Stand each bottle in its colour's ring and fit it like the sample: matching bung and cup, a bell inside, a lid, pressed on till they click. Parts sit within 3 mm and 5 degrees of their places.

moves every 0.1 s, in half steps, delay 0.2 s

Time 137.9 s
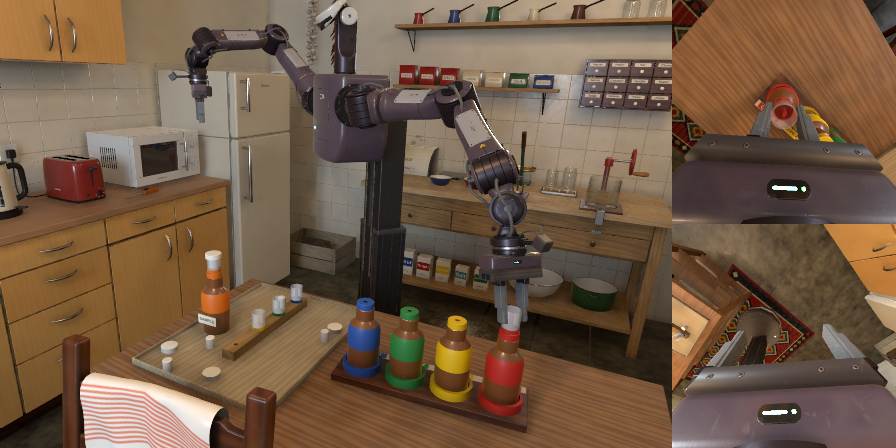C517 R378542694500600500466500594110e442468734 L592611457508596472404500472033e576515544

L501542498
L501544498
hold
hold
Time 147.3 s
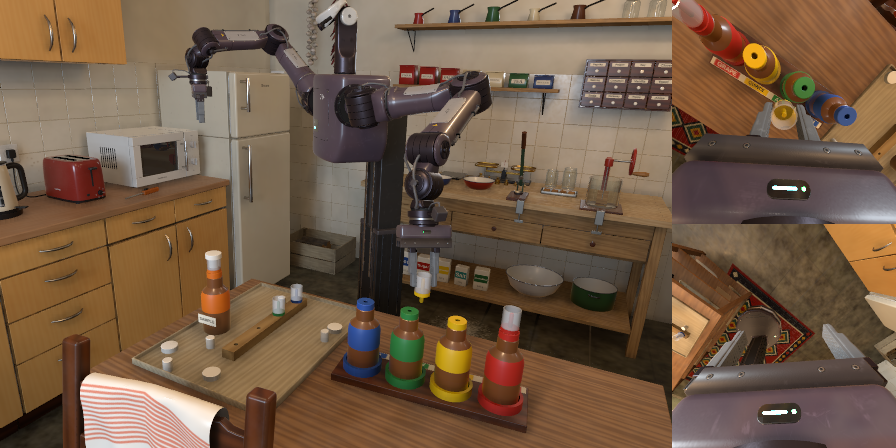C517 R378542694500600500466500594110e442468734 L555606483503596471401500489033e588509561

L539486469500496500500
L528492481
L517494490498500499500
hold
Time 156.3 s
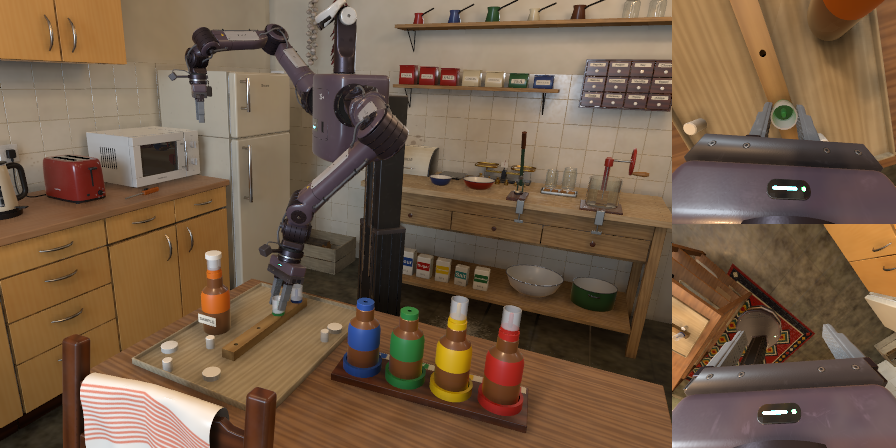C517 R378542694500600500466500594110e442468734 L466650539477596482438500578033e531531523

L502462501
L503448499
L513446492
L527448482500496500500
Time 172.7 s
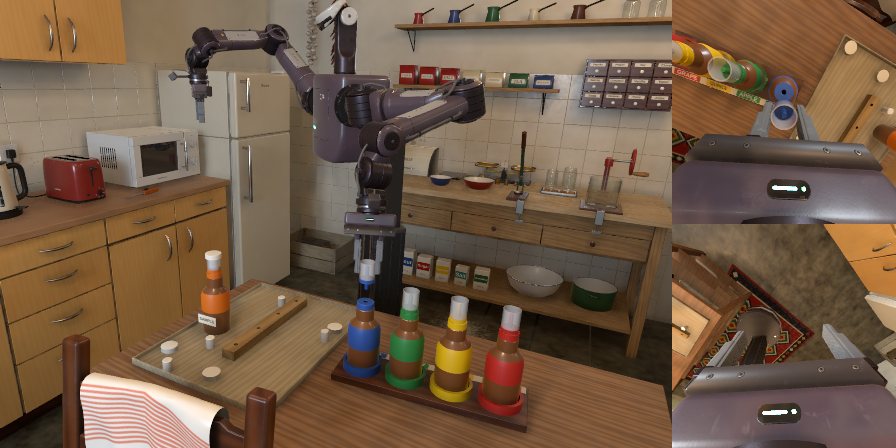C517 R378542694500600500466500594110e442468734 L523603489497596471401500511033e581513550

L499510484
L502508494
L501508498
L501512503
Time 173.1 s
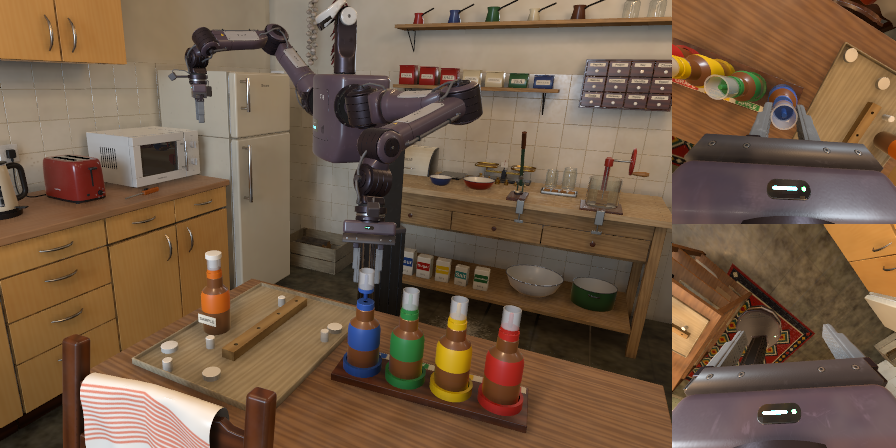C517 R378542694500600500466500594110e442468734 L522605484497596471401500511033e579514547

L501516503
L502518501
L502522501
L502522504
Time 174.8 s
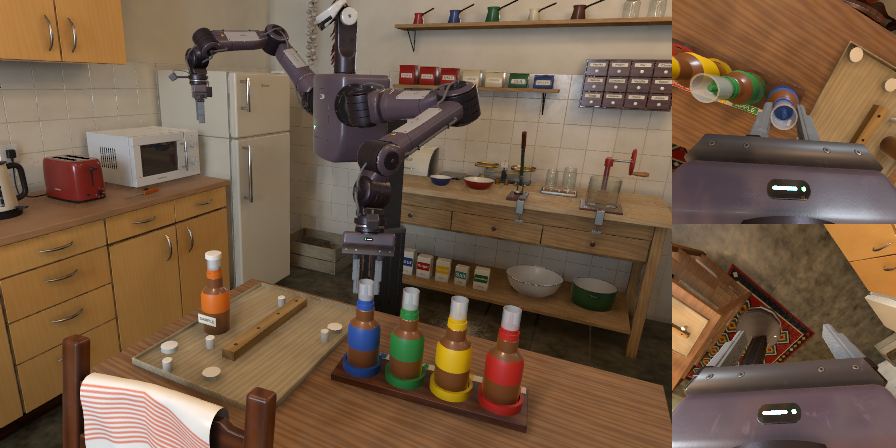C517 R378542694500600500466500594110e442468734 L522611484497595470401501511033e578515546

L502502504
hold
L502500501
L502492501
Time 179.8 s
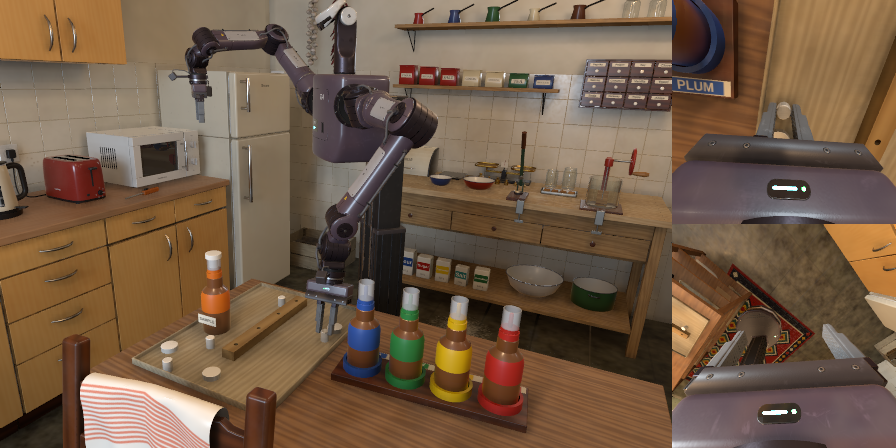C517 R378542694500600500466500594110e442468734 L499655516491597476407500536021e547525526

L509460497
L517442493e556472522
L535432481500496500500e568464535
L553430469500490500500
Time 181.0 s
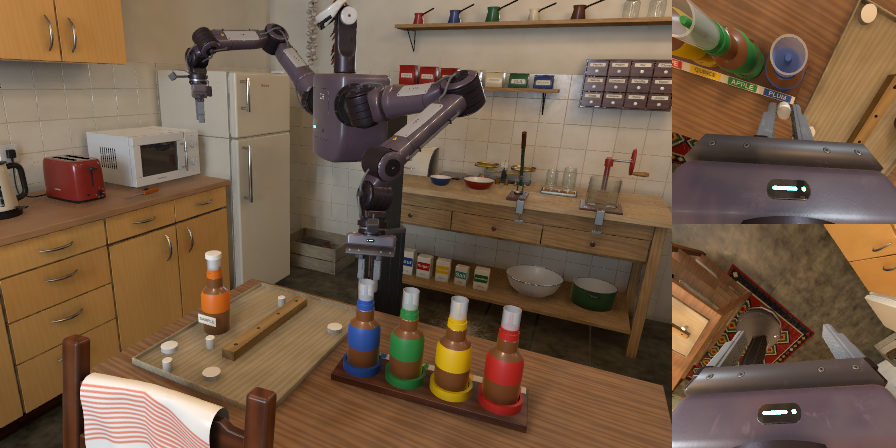C517 R378542694500600500466500594110e442468734 L528613498497597474401500512021e582507552

L567436456500480500500e516480530
L571442454500480500500e510484521
L578454452500480500500e505488513
L581468449500480500500e501490506
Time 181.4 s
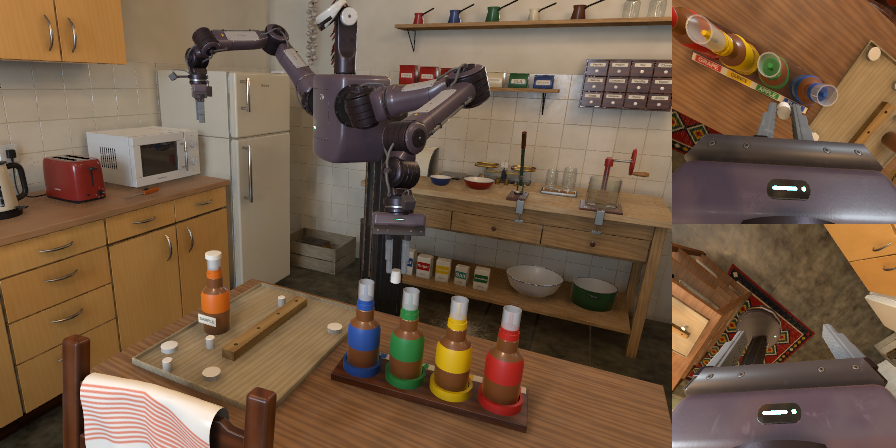C517 R378542694500600500466500594110e442468734 L541600490500597474400500499021e585504558

L578484452498484499500e495496494
L571496457498488499500e492496490
L558504465498492499500e494502488
L545506473498494499500
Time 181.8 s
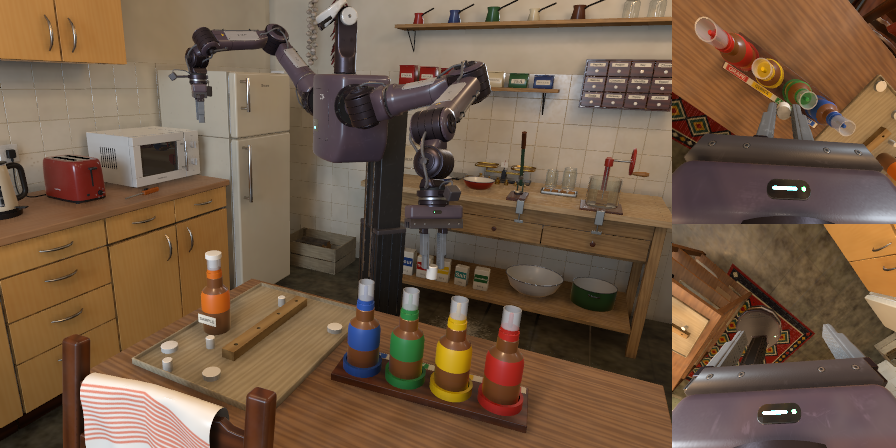C517 R378542694500600500466500594110e442468734 L560594477504597475401500485021e585502559

L530504482
L518502491500500500500
L508502498
hold
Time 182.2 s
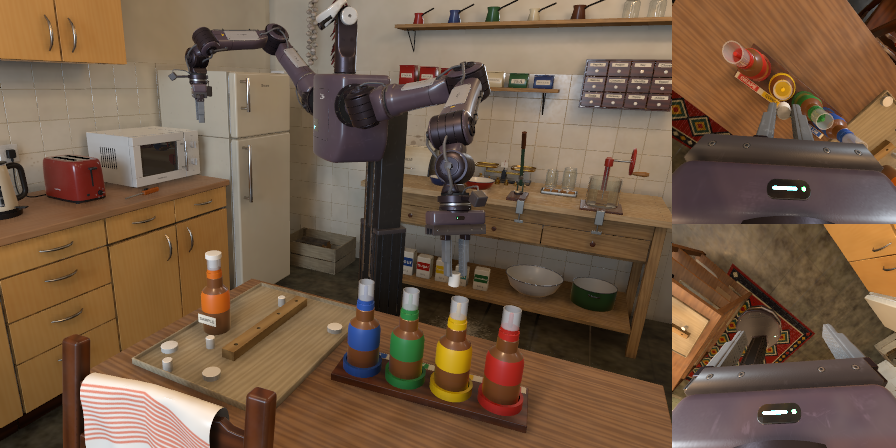C517 R378542694500600500466500594110e442468734 L567595472505597474402500482021e585503557

hold
hold
hold
L502500504
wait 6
L502504497
L503508492
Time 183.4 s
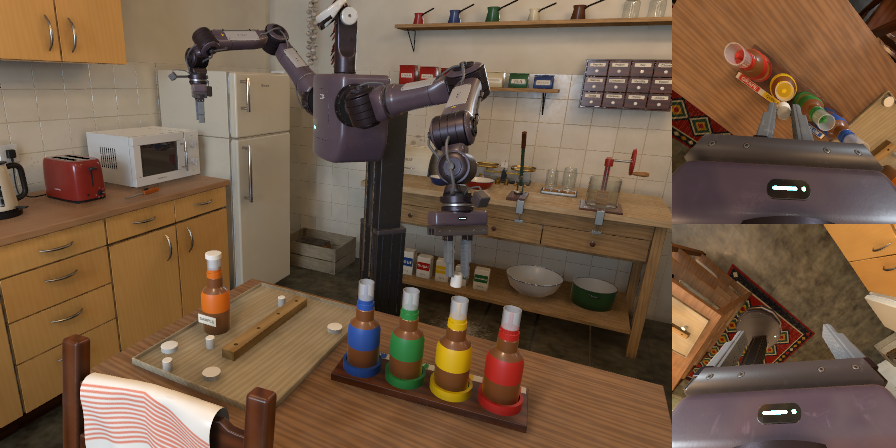C517 R378542694500600500466500594110e442468734 L567595472505597475402500482021e585503557

L504512483
L504514476
L503512478
L503510485
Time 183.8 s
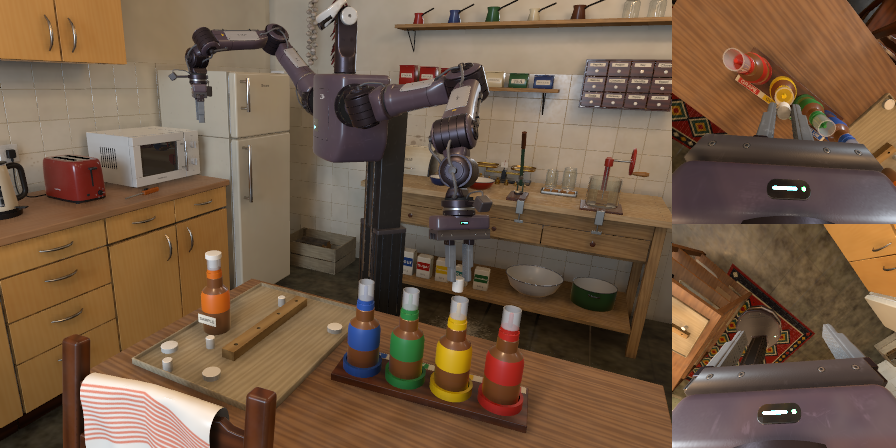C517 R378542694500600500466500594110e442468734 L568597469505597475402500482021e583504555

L503512495
L503516499
L502518501
L502520501
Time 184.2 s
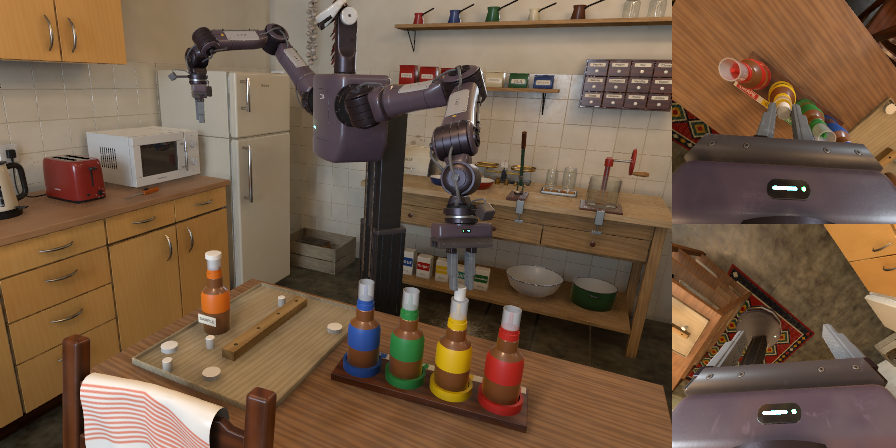C517 R378542694500600500466500594110e442468734 L568600466505597475402500482021e581506551

L501520503
L499516502
L501510503
hold
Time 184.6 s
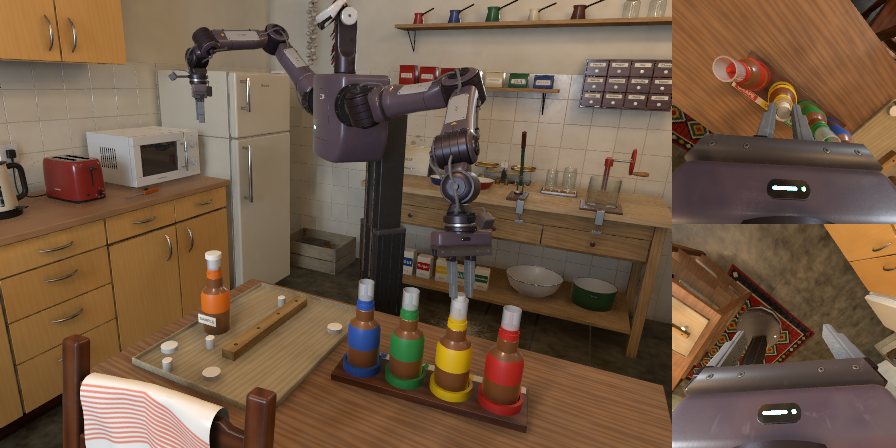C517 R378542694500600500466500594110e442468734 L568604466505597475402500482021e580507550

hold
hold
L502502504500500500513
hold
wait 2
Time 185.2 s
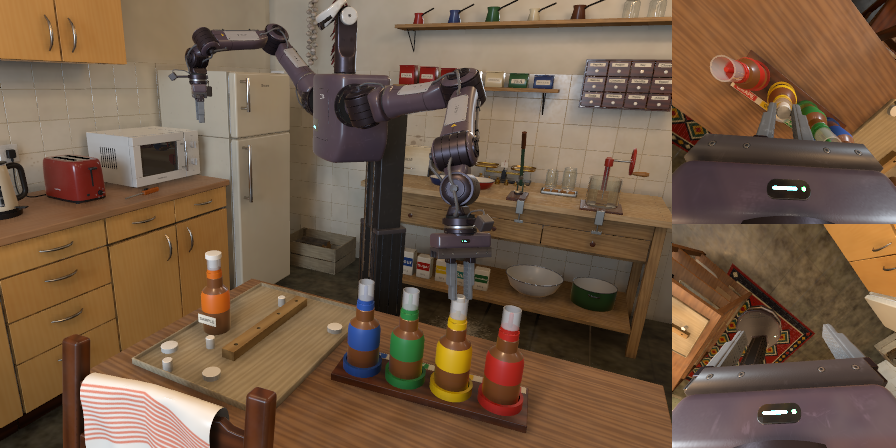C517 R378542694500600500466500594110e442468734 L568604466504597474402500482021e580507550

L502500501
L502492501
L499480502
L488470504e504494508
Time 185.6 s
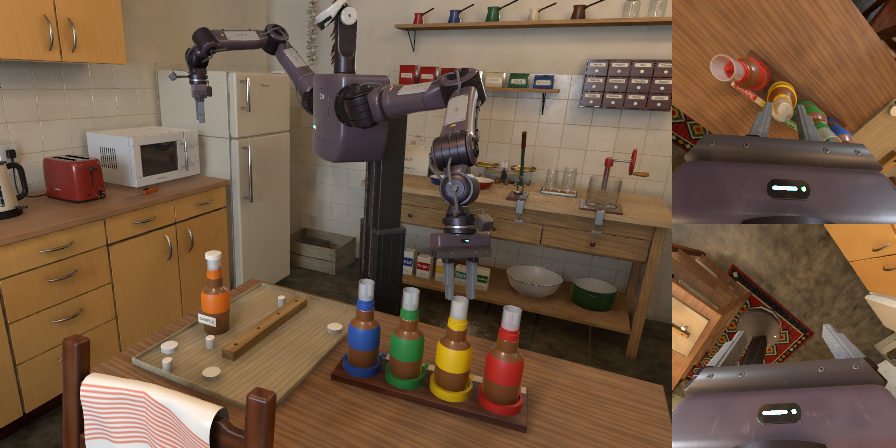C517 R378542694500600500466500594110e442468734 L568604466505597475402500482034e580507550

L472466502500502500500
L447482502500508500500
L426504502500514500506
L417514501498524499500
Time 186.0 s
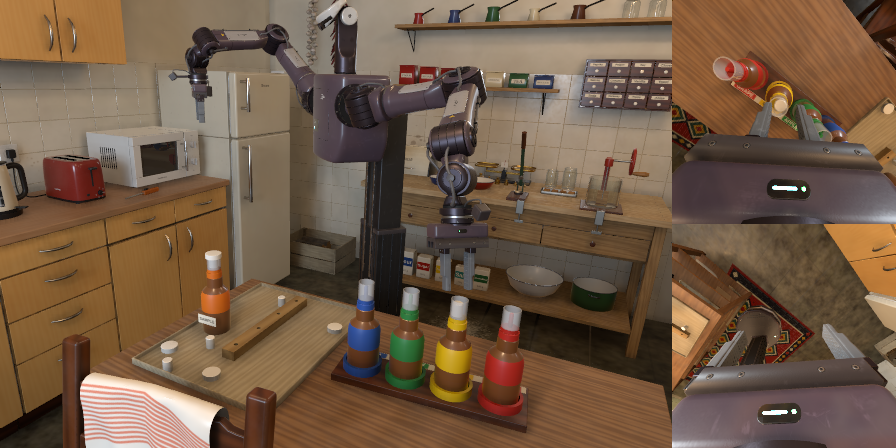C517 R378542694500600500466500594110e442468734 L564598466504597474401500484034e580505550

L417514501497530501500
L423514505497534501500e487510484
L429514507497536501500
L432514506499536502500
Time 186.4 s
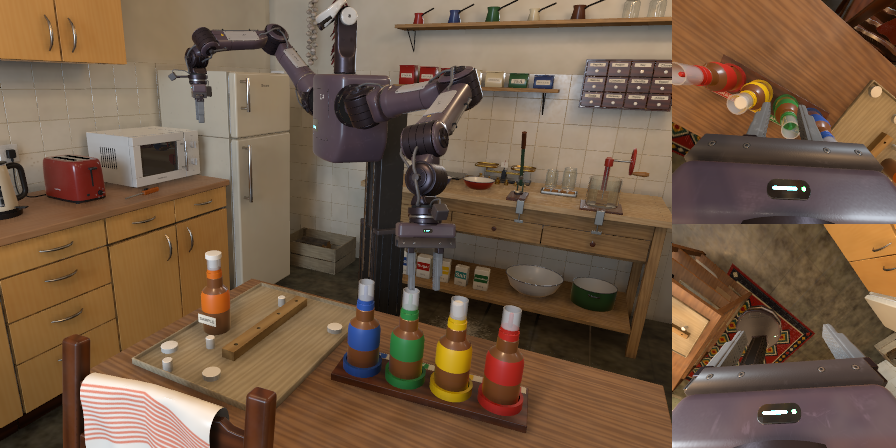C517 R378542694500600500466500594110e442468734 L547600465500596473400500500040e577506546

L433514509499536502500
L433516512497534501500
L434520515497534501500
L435520516499536502500
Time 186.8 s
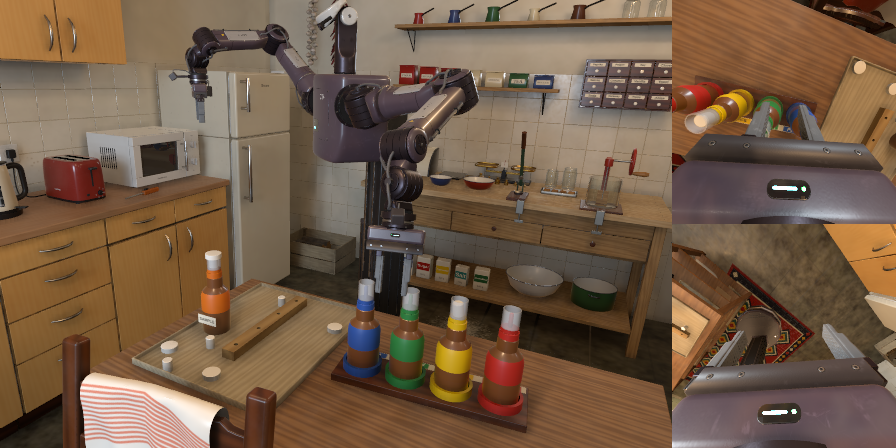C517 R378542694500600500466500594110e442468734 L529604467492596473405500531040e573508542

L437520520499536502500
L439522521499534502500
L438522523499534502500e484518484
L438524525499536502500e480516484
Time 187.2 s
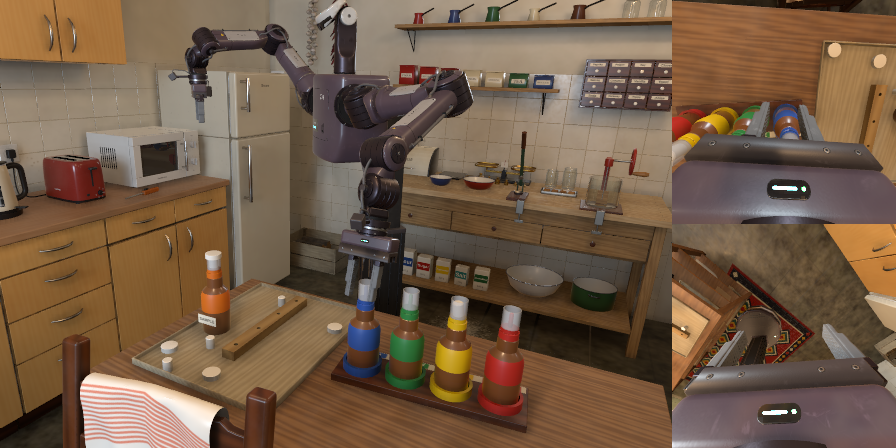C517 R378542694500600500466500594110e442468734 L516608469485596475415500553040e569509539

L440526527499536502500e474510482
L441526529499534502500e474512482
L439524528498534503500e474512482
L439526528498536503500e474516482
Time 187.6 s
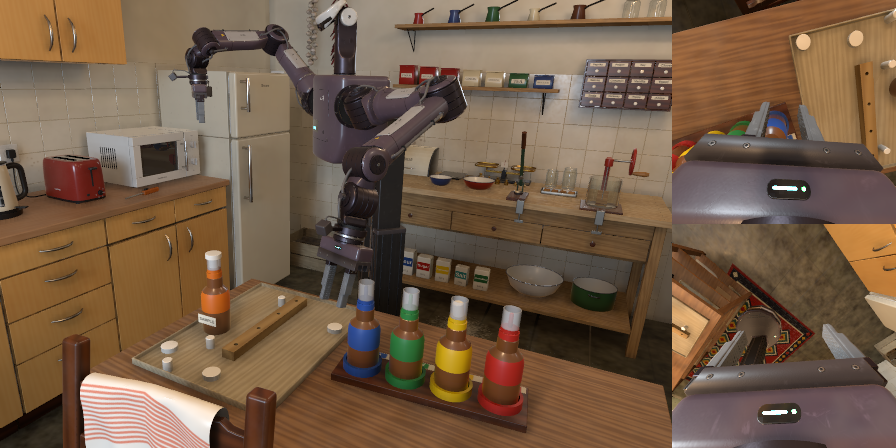C517 R378542694500600500466500594110e442468734 L502613474478595480433500574040e565512535

L441526529499536502500
L441526529499536502500
L443528529499534502500
L441526529499534502500
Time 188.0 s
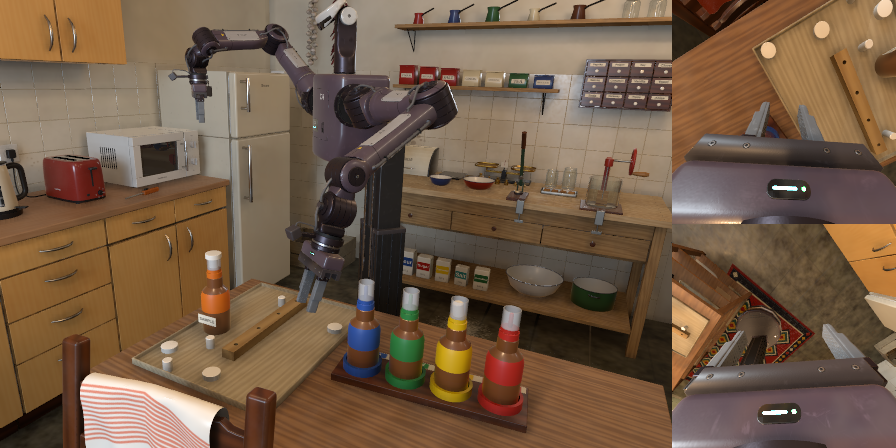C517 R378542694500600500466500594110e442468734 L486619481471595487458500591040e557516530

L441524529499536502500
L441526529499536502500
L442526530501534503500
L441526529501534503500
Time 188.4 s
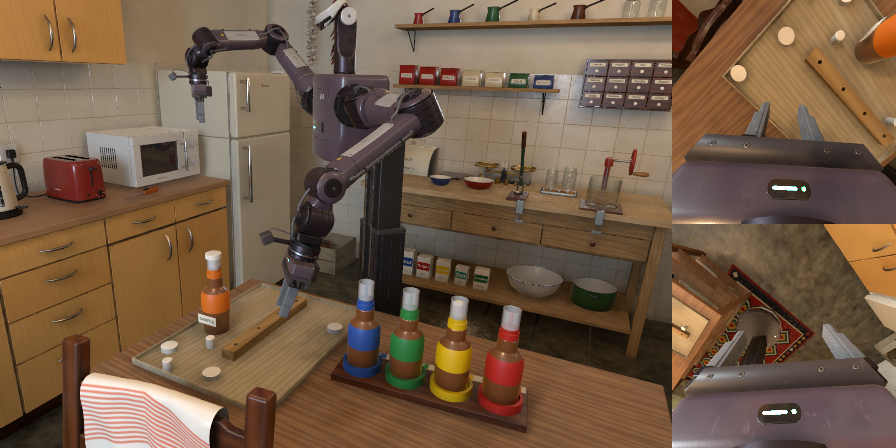C517 R378542694500600500466500594110e442468734 L474625486468595494482500598040e550520527

L442524528499534502500
L442524530499536502500
L442526530501536503500
L441526529501534503500
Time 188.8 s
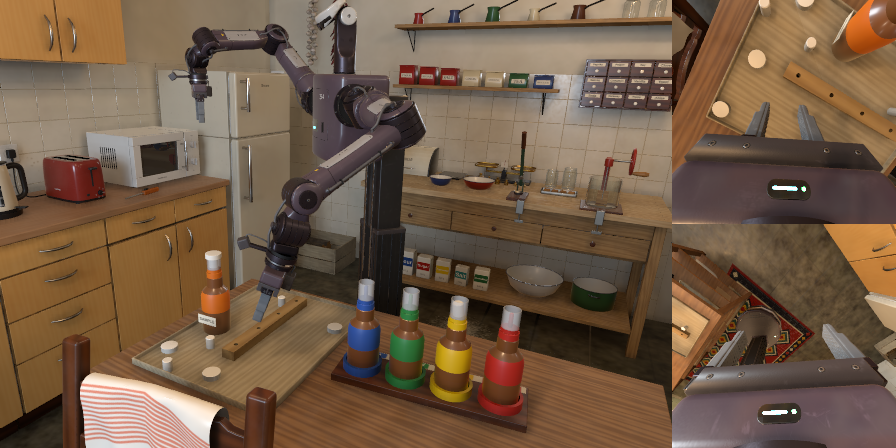C517 R378542694500600500466500594110e442468734 L459631493466594504512500599040e537528524

L439528531499534502500
L436530533499530502500
L433530534500524500500
L441526529500516500500
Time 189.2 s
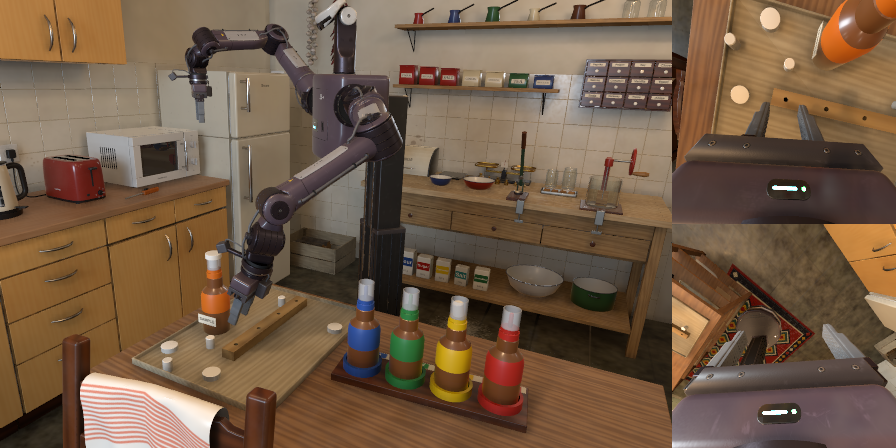C517 R378542694500600500466500594110e442468734 L447637498467594512535500594040e526533523

L452520523500508500500
L473512515
L487506508499500502500
L495504504
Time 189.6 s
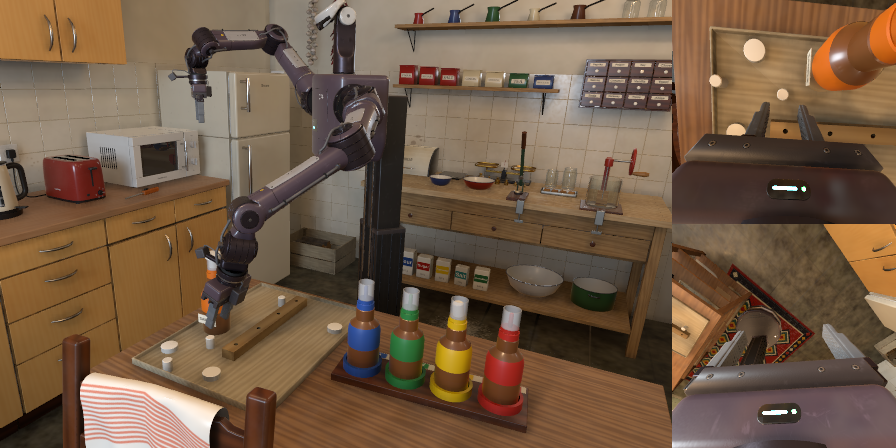C517 R377542694500600500466500594110e442468734 L434643504469593517548500588040e512539525

hold
L499502502500500500500
hold
L501500503
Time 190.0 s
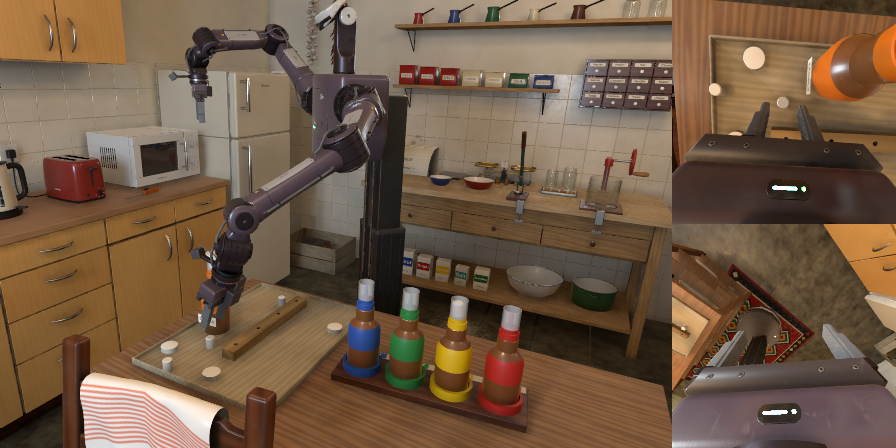C517 R378542694500600500466500594110e442468734 L432644505468593517548500588040e510540526

hold
hold
hold
L499510504
L495520504
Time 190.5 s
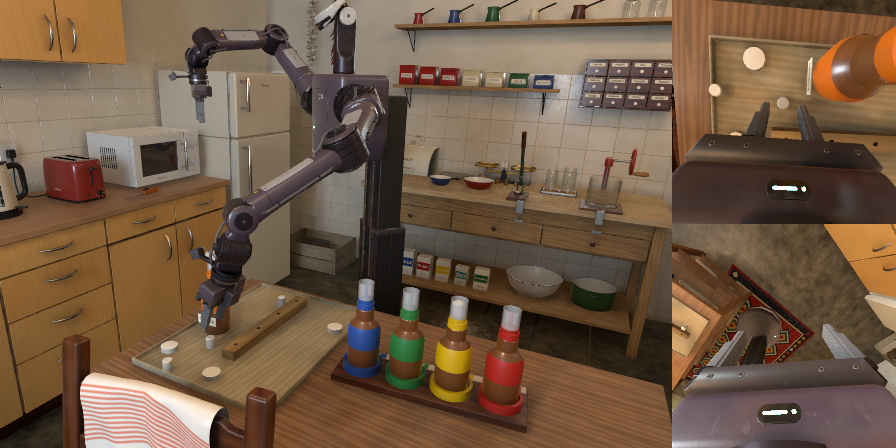C517 R378542694500600500466500594110e442468734 L431644505469593517548500588040e510540526

L491534506
L491544506
L495538507
L499526504500500500478
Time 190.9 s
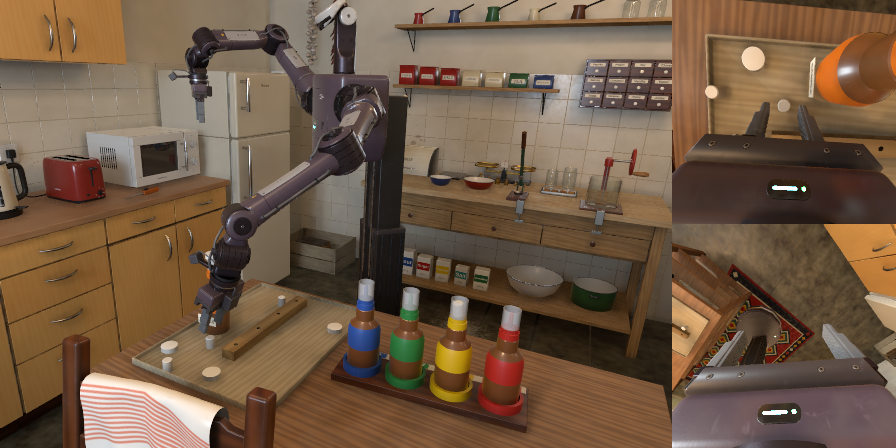C517 R378542694500600500466500594110e442468734 L430649506469593517548500588040e505545528

L502516504
L502508501
hold
hold
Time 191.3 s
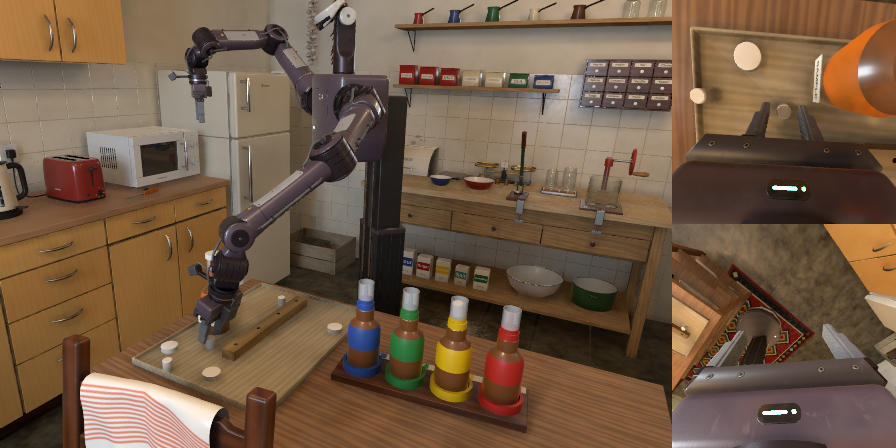C517 R378542694500600500466500594110e442468734 L429655506469593517548500588039e503547530

hold
hold
hold
L502490501
L503478502
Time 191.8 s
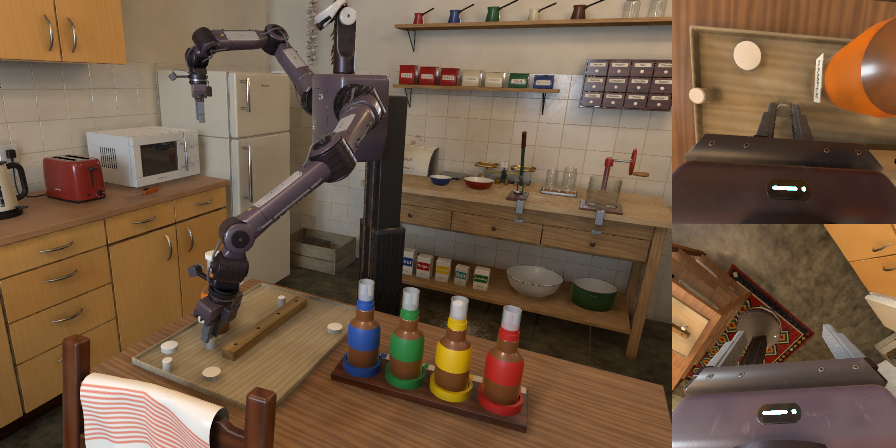C517 R378542694500600500466500594110e442468734 L429655506469593517548500588021e503547530

L512458501
L527444497500498500500
L549440493500490500500
L567442488500482500500
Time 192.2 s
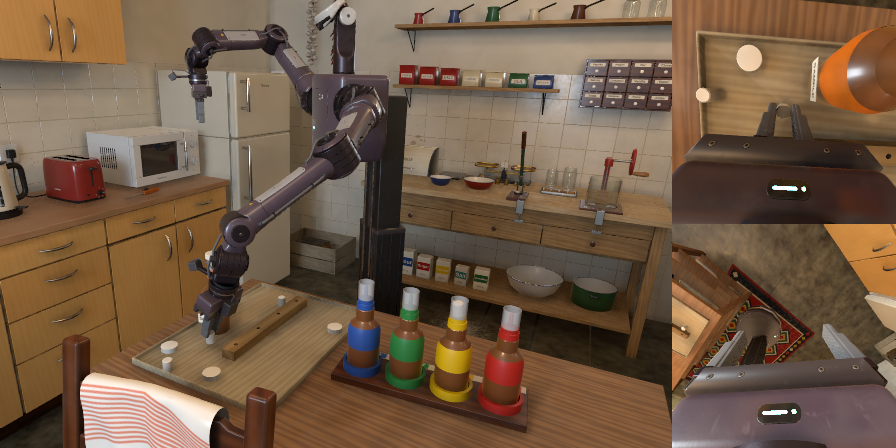C517 R378542694500600500466500594110e442468734 L430650506469593517548500588021e506544528

L570450487500474500500
L561456489500468500500
L556462490500466500500
L551466489500466500500
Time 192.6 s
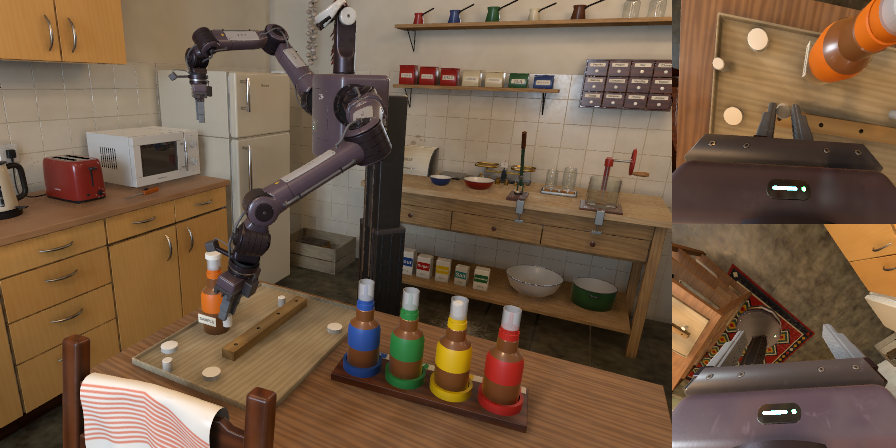C517 R378542694500600500466500594110e442468734 L442637503467593512536500593021e525534523

L551466489502466501500
L551466489502464501500
L553464490500464500500
L554464489500466500500
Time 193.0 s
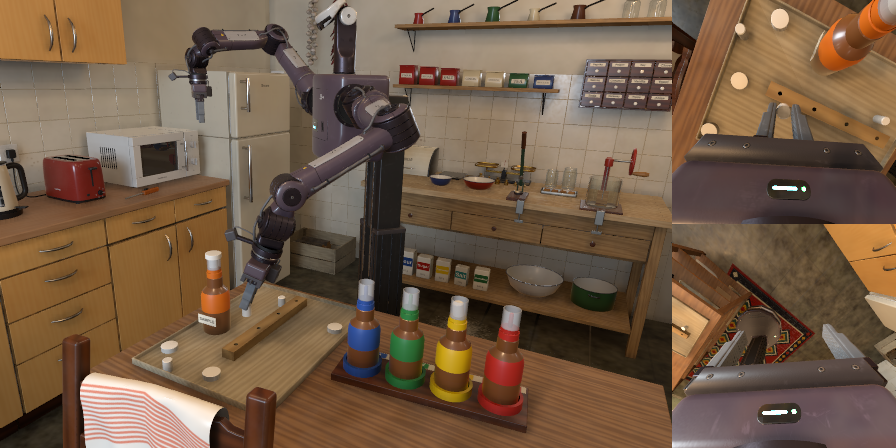C517 R378542694500600500466500594110e442468734 L456627500464593502506500600021e543525525

L554466489500466500500
L553466490500466500500
L553466490500466500500e548480521
L554464489500466500500e544484524
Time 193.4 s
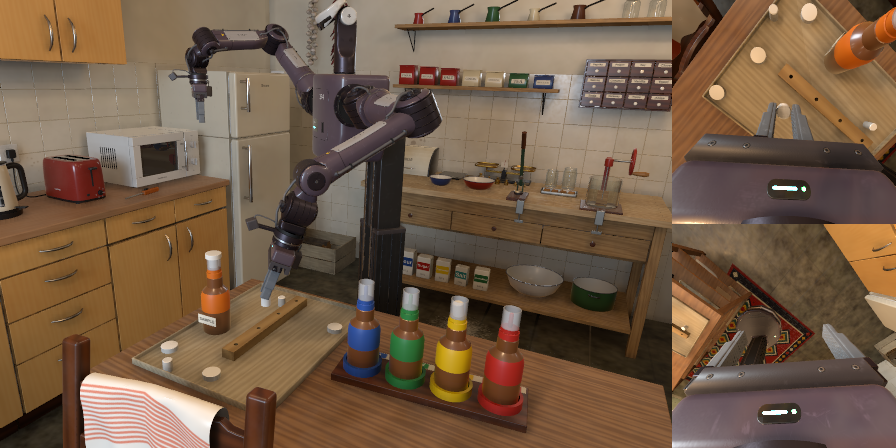C517 R378542694500600500466500594110e442468734 L466620498464593493482500598021e551519527

L554464489500466500500
L556466490501466498500
L553466490500466500500
L554466489500466500500
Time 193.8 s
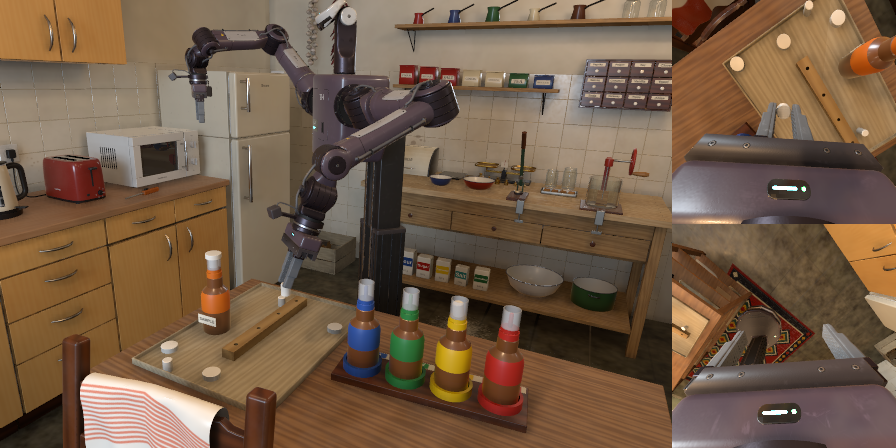C517 R378542694500600500466500594110e442468734 L480611495468593483454500589021e564512534

L554466489500466500500
L556470490500466500500
L557472491500466500500
L558474489500464500500e528494527
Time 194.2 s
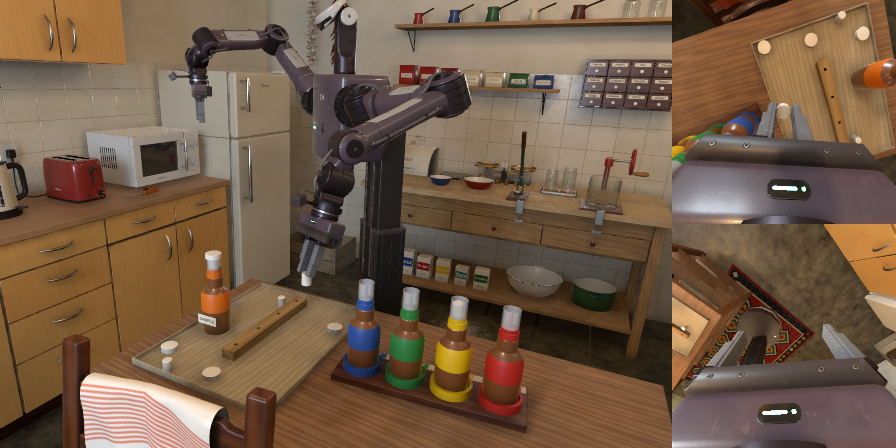C517 R378542694500600500466500594110e442468734 L490604492473593476434500575021e570509539

L558478489500464500500
L560480491501466498500
L560482491499466497500
L560486491498466499500
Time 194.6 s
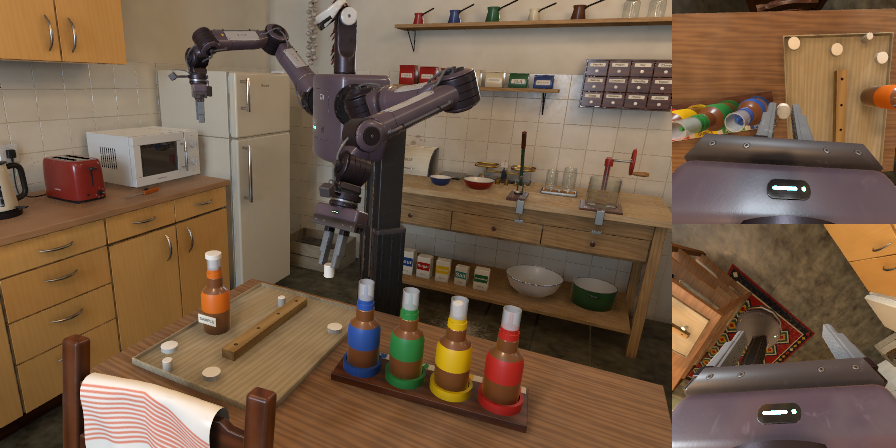C517 R378542694500600500466500594110e442468734 L503598490480593470416499554021e577506546

L561490489500466500500
L563492490500466500500e517496521
L565494491500464500500e517498521
L567496491500466500500e513496519
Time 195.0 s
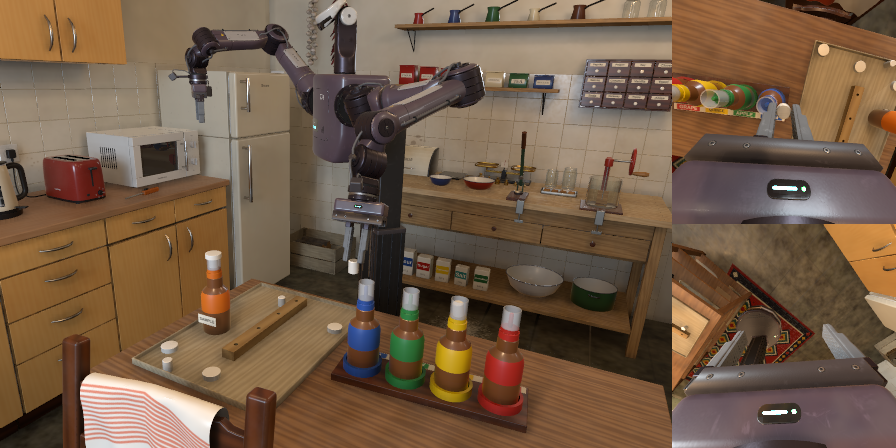C517 R378542694500600500466500594110e442468734 L516595487489593466405500530021e581504551

L574500488500470500500e512492521
L577502488500474500500e512496521
L567504491500482500500
L553506493498490499500
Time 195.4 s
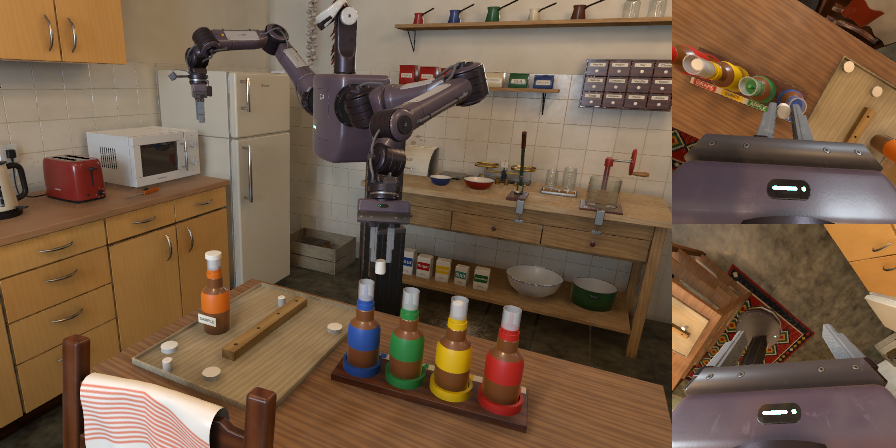C517 R378542694500600500466500594110e442468734 L534594484499593464400500502021e585503558

L537504496
L523502499500498500500
hold
L503502502
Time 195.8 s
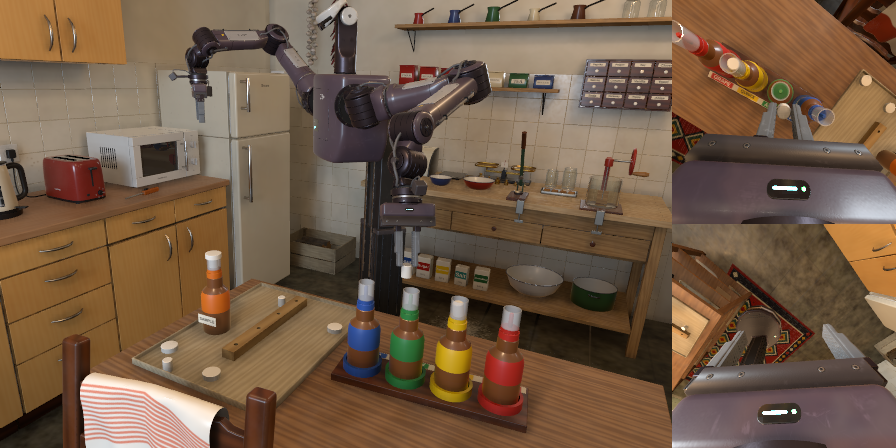C517 R378542694500600500466500594110e442468734 L544594482502593464400500495021e586502560

hold
hold
hold
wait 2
L502502497
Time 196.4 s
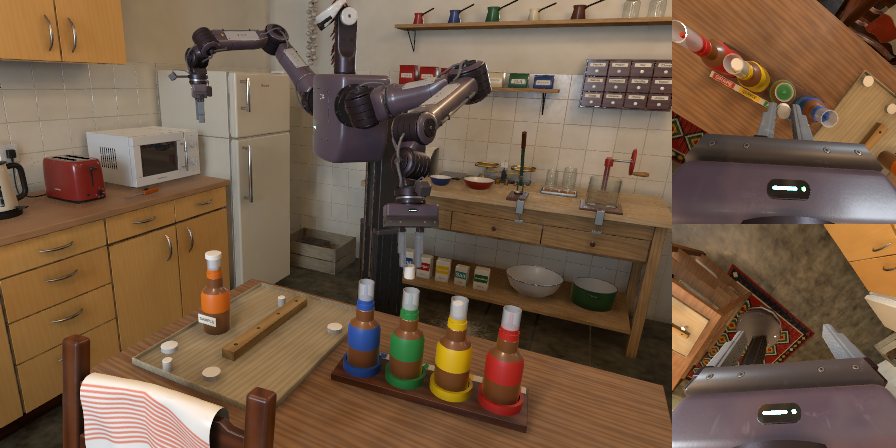C517 R378542694500600500466500594110e442468734 L545595482502593464400500495021e587502561

L502506490
L504512481
L503514475
L503512478
L503510485
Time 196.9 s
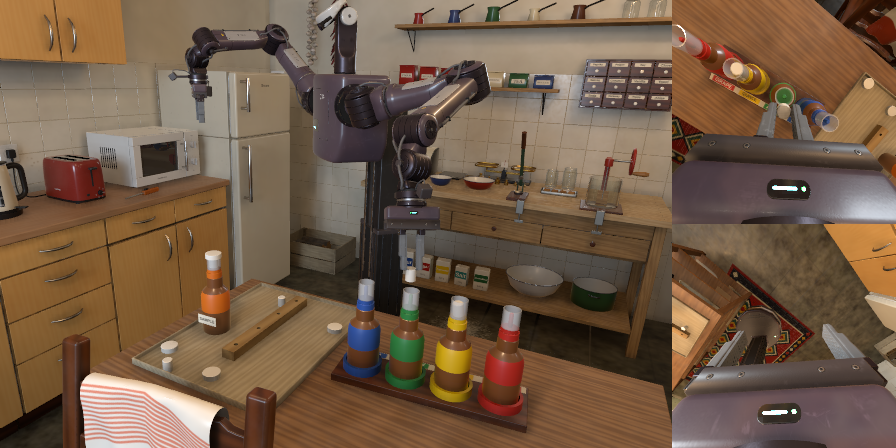C517 R378542694500600500466500594110e442468734 L545596479502593464400500495021e585502559

L502512494
L501516498
L502518501
L501520503
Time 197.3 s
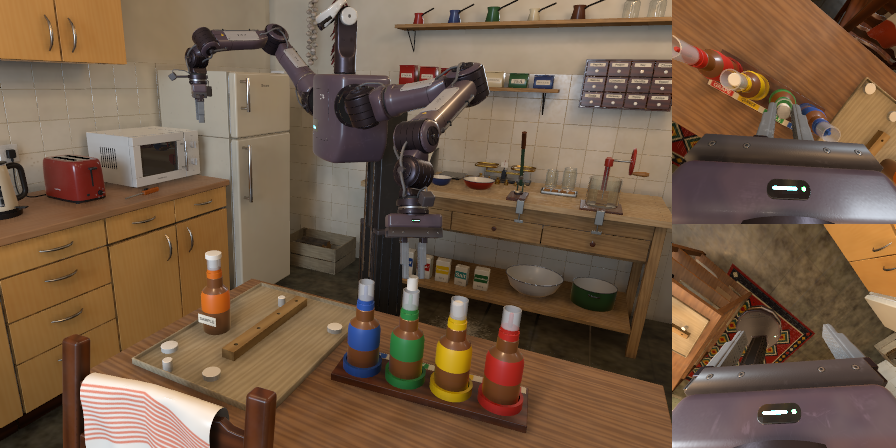C517 R378542694500600500466500594110e442468734 L545599475502593464400500495021e583504555

L501520503e499510494
L502518501e499512494
L502510501
hold
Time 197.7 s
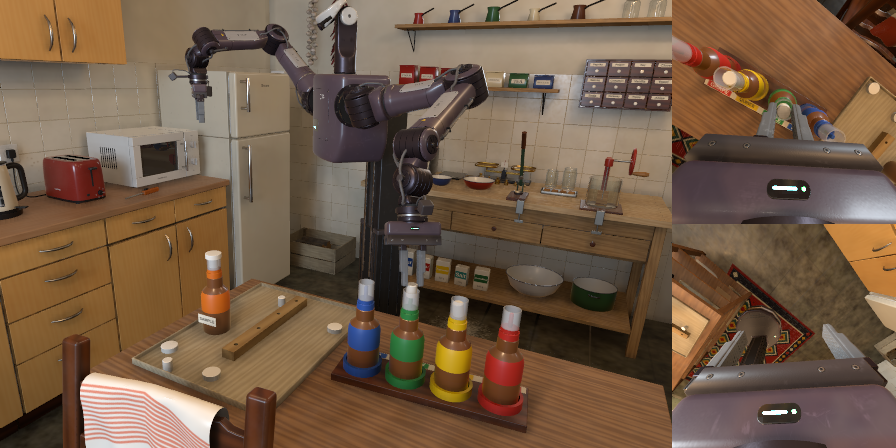C517 R378542694500600500466500594110e442468734 L545603475502593464400500495021e583506554

hold
L502500504500500500513
hold
hold
hold
